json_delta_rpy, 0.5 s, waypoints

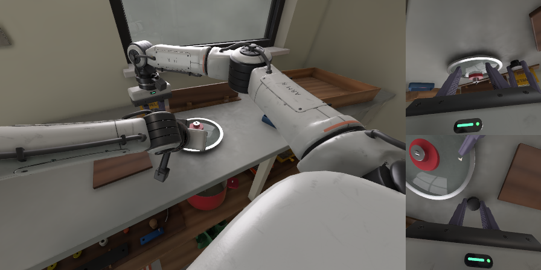R 600 -257 24, 0 0 -100, 16 99 0, 37. L 441 -293 37, 43 -58 -69, 81 59 0, 70. Camera 131 -57 377, 57 -53 -63, -68 -73 0

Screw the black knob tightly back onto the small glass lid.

{"right": {"position": {"x": -10.2, "y": -10.6, "z": 67.3}, "rotation": {"roll": -0.3, "pitch": 0.2, "yaw": 6.6}, "grip": 0.21}, "left": {"position": {"x": -0.5, "y": 0.7, "z": -10.8}, "rotation": {"roll": 0.8, "pitch": 1.0, "yaw": 0.0}}}
